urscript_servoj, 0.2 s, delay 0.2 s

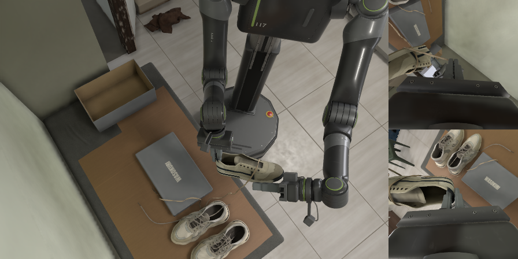R joints 25 -6 106 4 -108 14, 559 -127 326, 36 19 -91, -3 -98 -21, 7. L joints 52 6 60 74 -89 50, 663 0 454, 1 -91 -41, 46 -36 81, 1. Torso joints 923. Camera 902 -157 1381, -38 -6 -92, -19 98 2
servoj([0.4380, -0.1029, 1.8549, 0.0725, -1.8767, 0.2370]) # right
rq_move(239) # right
servoj([0.9092, 0.1096, 1.0555, 1.2880, -1.5547, 0.8750]) # left
rq_move(252) # left
set_torso([0.923])

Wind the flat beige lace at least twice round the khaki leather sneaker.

servoj([0.4384, -0.1014, 1.8548, 0.0764, -1.8791, 0.2362]) # right
rq_move(255) # right
servoj([0.9906, 0.1123, 1.1943, 1.3556, -1.5153, 1.0664]) # left
rq_move(255) # left
